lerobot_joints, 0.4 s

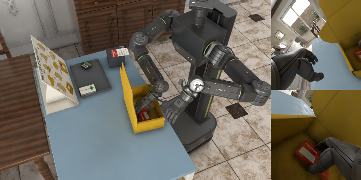R joints 92 -10 -110 79 55 -81 110, 520 136 841, 7 -2 -100, 98 -20 7, 53, tips 13 6 105, 17 71 105, 4 72 105, -11 72 102, -23 73 92. L joints 118 82 -105 124 67 -69 52, 487 333 1013, 10 0 -99, -99 -8 -10, 36, tips 12 -15 105, 18 -64 105, 3 -63 105, -10 -64 102, -23 -66 92. Torso joints 648. Base. Camera 1040 877 2046, -36 -56 -74, -84 55 -1
{"right_j1.pos": 91.7, "right_j2.pos": -9.9, "right_j3.pos": -110.0, "right_j4.pos": 79.0, "right_j5.pos": 54.7, "right_j6.pos": -81.0, "right_j7.pos": 109.5, "right_grip.pos": 66, "right_thumb_x.pos": 12.6, "right_thumb_y.pos": 6.1, "right_thumb_z.pos": 104.7, "right_index_x.pos": 16.9, "right_index_y.pos": 71.4, "right_index_z.pos": 105.4, "right_middle_x.pos": 3.6, "right_middle_y.pos": 71.6, "right_middle_z.pos": 105.2, "right_ring_x.pos": -10.6, "right_ring_y.pos": 71.8, "right_ring_z.pos": 102.2, "right_little_x.pos": -23.2, "right_little_y.pos": 73.3, "right_little_z.pos": 92.3, "left_j1.pos": 117.9, "left_j2.pos": 81.6, "left_j3.pos": -105.4, "left_j4.pos": 124.4, "left_j5.pos": 67.5, "left_j6.pos": -68.9, "left_j7.pos": 51.9, "left_grip.pos": 45, "left_thumb_x.pos": 12.4, "left_thumb_y.pos": -15.0, "left_thumb_z.pos": 104.5, "left_index_x.pos": 17.8, "left_index_y.pos": -63.7, "left_index_z.pos": 105.2, "left_middle_x.pos": 3.5, "left_middle_y.pos": -63.3, "left_middle_z.pos": 105.4, "left_ring_x.pos": -10.2, "left_ring_y.pos": -63.8, "left_ring_z.pos": 102.0, "left_little_x.pos": -23.1, "left_little_y.pos": -65.7, "left_little_z.pos": 91.6, "t1.pos": 648.3, "forward.pos": 0.0, "left.pos": 0.0, "turn_left.pos": 0.0}

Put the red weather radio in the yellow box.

{"right_j1.pos": 91.5, "right_j2.pos": -10.0, "right_j3.pos": -110.2, "right_j4.pos": 78.9, "right_j5.pos": 54.5, "right_j6.pos": -80.9, "right_j7.pos": 109.7, "right_grip.pos": 71, "right_thumb_x.pos": 12.7, "right_thumb_y.pos": 4.6, "right_thumb_z.pos": 104.6, "right_index_x.pos": 17.0, "right_index_y.pos": 74.0, "right_index_z.pos": 105.8, "right_middle_x.pos": 3.6, "right_middle_y.pos": 73.4, "right_middle_z.pos": 105.3, "right_ring_x.pos": -10.6, "right_ring_y.pos": 74.7, "right_ring_z.pos": 102.2, "right_little_x.pos": -23.2, "right_little_y.pos": 75.4, "right_little_z.pos": 91.6, "left_j1.pos": 117.8, "left_j2.pos": 81.6, "left_j3.pos": -105.4, "left_j4.pos": 124.3, "left_j5.pos": 67.5, "left_j6.pos": -68.9, "left_j7.pos": 51.9, "left_grip.pos": 45, "left_thumb_x.pos": 12.3, "left_thumb_y.pos": -14.8, "left_thumb_z.pos": 104.7, "left_index_x.pos": 17.8, "left_index_y.pos": -63.6, "left_index_z.pos": 105.5, "left_middle_x.pos": 3.5, "left_middle_y.pos": -62.5, "left_middle_z.pos": 105.3, "left_ring_x.pos": -10.2, "left_ring_y.pos": -63.7, "left_ring_z.pos": 101.9, "left_little_x.pos": -22.6, "left_little_y.pos": -65.6, "left_little_z.pos": 91.8, "t1.pos": 648.3, "forward.pos": 0.0, "left.pos": -0.1, "turn_left.pos": 0.0}
